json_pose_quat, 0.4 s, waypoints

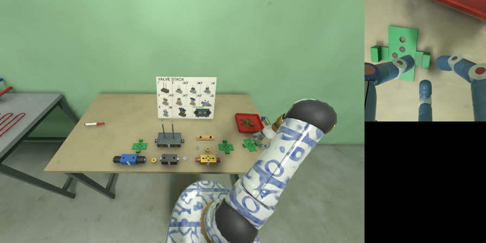R 474 -330 46, 14 12 -98, -24 -96 -16, 33, tips 0 -24 146, 21 12 146, -22 13 147. Base. Head 0 48. Camera 19 151 732, 67 0 -74, 0 -100 0
{"arm": {"position": [0.474, -0.330, 0.046], "rotation": [0.071, -0.987, 0.128, -0.062], "gripper": 0.033, "thumb": [0.000, -0.024, 0.146], "index": [0.021, 0.012, 0.146], "middle": [-0.022, 0.013, 0.147]}, "base": [0.000, 0.000, 0.000], "head": [0.001, 0.839]}

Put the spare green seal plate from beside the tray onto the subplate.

{"arm": {"position": [0.471, -0.328, 0.018], "rotation": [0.075, -0.986, 0.133, -0.061], "middle": [-0.022, 0.014, 0.147]}}
